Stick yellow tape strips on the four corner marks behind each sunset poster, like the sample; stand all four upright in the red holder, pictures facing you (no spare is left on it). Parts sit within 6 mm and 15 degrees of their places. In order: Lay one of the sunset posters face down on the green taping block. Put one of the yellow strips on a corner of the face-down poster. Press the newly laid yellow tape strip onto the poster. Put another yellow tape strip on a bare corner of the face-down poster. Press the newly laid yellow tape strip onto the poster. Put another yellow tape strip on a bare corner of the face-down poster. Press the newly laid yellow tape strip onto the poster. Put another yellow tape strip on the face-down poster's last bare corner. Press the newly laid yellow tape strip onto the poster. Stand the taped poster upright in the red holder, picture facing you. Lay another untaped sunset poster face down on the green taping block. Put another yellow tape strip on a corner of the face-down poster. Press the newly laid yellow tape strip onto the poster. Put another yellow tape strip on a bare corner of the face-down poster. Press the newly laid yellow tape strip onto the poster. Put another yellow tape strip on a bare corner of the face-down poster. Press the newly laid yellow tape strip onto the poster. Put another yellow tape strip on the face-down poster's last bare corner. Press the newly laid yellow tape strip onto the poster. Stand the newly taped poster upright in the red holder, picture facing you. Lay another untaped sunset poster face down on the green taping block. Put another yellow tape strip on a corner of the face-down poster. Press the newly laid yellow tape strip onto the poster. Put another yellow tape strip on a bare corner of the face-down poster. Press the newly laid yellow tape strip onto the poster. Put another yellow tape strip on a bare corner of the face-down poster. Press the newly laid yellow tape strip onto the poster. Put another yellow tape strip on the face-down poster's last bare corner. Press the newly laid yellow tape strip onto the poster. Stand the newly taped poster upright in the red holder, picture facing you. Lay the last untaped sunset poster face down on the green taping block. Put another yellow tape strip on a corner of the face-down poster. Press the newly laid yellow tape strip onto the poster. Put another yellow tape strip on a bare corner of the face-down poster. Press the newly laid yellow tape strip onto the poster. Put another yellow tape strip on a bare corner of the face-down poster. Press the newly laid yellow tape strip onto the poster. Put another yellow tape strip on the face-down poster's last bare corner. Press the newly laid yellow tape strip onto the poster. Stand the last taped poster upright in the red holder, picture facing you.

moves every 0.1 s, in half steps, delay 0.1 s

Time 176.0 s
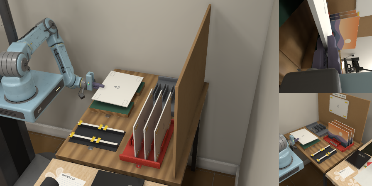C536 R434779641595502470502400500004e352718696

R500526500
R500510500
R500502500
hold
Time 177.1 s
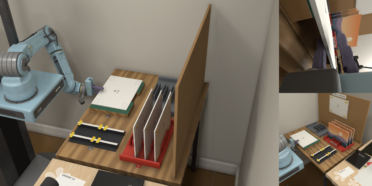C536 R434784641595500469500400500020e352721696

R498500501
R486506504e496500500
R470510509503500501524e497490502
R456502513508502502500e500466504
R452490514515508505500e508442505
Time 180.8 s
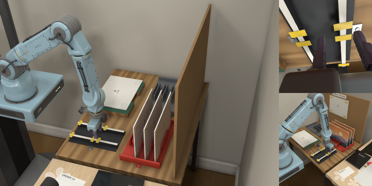C536 R438778552501600500470500405044e417649564

R500500500
hold
hold
R498512501
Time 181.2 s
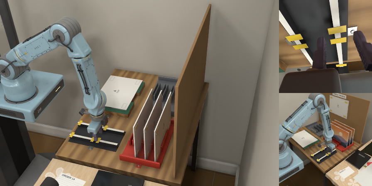C536 R438778552500600500470500405044e417649564

R497528499
R496534498
R496528498
R496518498
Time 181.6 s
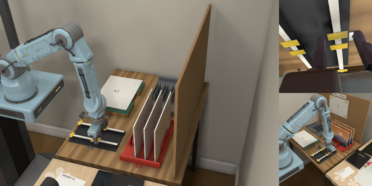C536 R438784551500600500470500405044e419654562

R500508496
hold
hold
R500498500500500500487
hold
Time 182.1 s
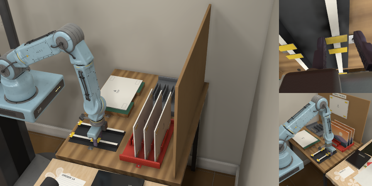C536 R438785551500600500470500405044e420655561

R500500500
hold
R499494503500500500496
R502474506
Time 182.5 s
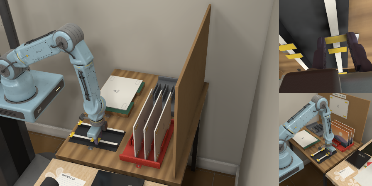C536 R437785551500600500470500405034e419655561

R506458517
R521464548
R534478580
R539490596
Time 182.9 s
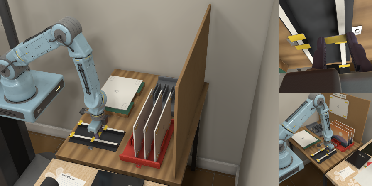C536 R442777561500600500469500405033e419649572

R539496599
R540500600
R540502598
R539500599
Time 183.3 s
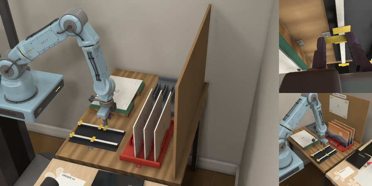C536 R449777580500600500469500405033e423649591

R540500600
R540500600
R540500598
R540500600
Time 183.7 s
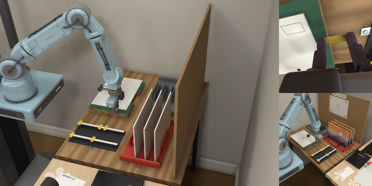C536 R458777602500600500469500405033e424652610

R540500600
R540500598
R540500598
R539500599
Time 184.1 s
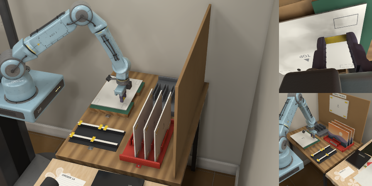C536 R467777624500600500469500405033e423658627

R537500597
R540500600
R539500599
R539500599
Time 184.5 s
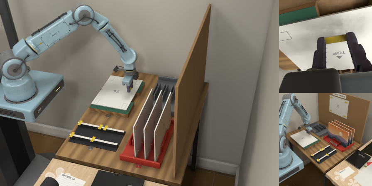C536 R476777646500600500469500405033e421666640

R536500591
R529500572
R520500551502498499500
R510500524
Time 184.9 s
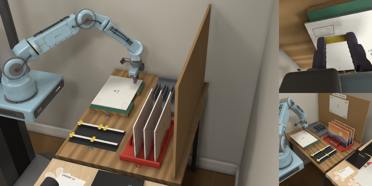C536 R483777664500600500470500405033e421675648

hold
hold
R498512501500502500500
R498524501
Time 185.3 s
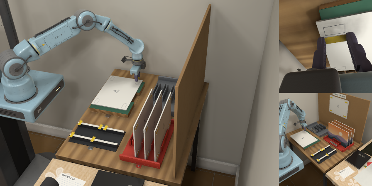C536 R483777665501600500470500405033e421677648

R499526498
R499520498
R500514500500502500500
R500508500500502500510
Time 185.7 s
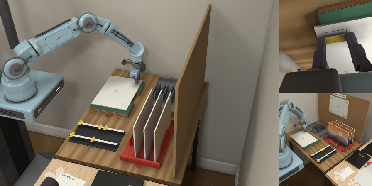C536 R483782665500600500469500405033e422680648

R500502500500500500505
hold
hold
R500498500500500500506
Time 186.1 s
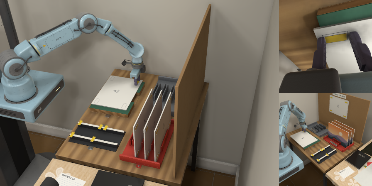C536 R483783665500600500469500405038e422680648

R501494502
R499490498
R494492480
R488498463
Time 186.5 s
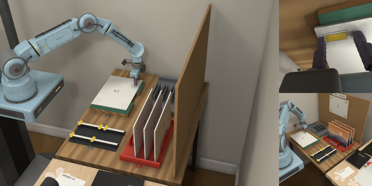C536 R483781665500600500469500405044e422678647

R491504470
R498508489
R500516500
R500520500
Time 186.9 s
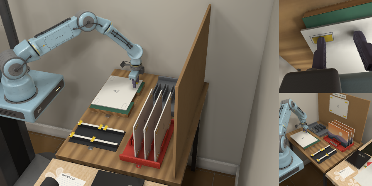C536 R481782660500600500469500405044e423677646

R500518500
hold
hold
R498494497e494494506
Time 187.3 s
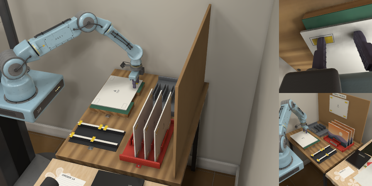C536 R482783660501600500469501405044e423677646

R495472484
R480468449
R465482414
R459496398
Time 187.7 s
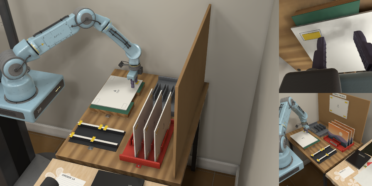C536 R477778649500600500469500405044e422668641

R457498397
R456500396
R457500395
R458500396
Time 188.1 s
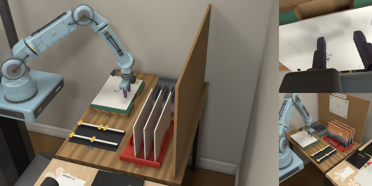C536 R468778627500600500469500405044e423658627

R458500396
R457500397
R457500395
R458500396
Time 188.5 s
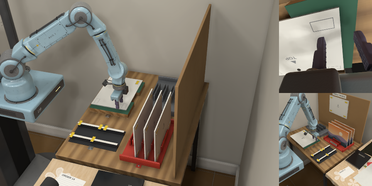C536 R458778604500600500469500405044e425653609

R457500395
R457500397500498500500
R458500399
R468500419
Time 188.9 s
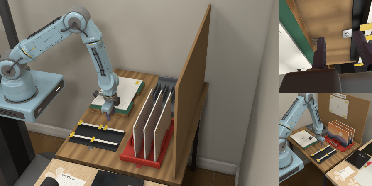C536 R449778581501600501470501405044e423650588

R477500441
R487500468498500501500
hold
hold
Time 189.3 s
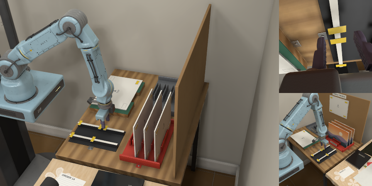C536 R445778573500600500470500405044e422649581

hold
hold
R497518499
R494532499
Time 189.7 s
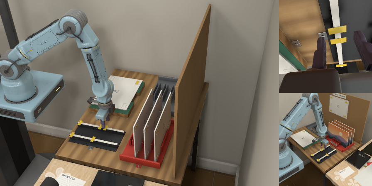C536 R445779573500600500470500405044e423650581

R496534498
R497526499
R498516497
hold
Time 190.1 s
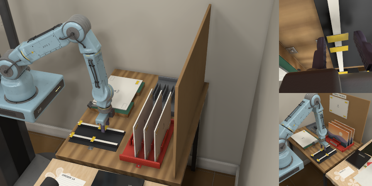C536 R444785573500600500470500405044e425655579

hold
R500500500500500500487
hold
hold
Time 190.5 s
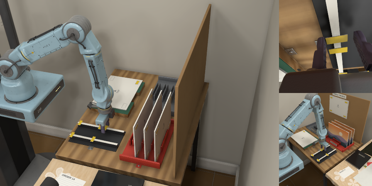C536 R444785572500600500470500405037e425655579

hold
R499496503500500500496
R499480503
R503464508
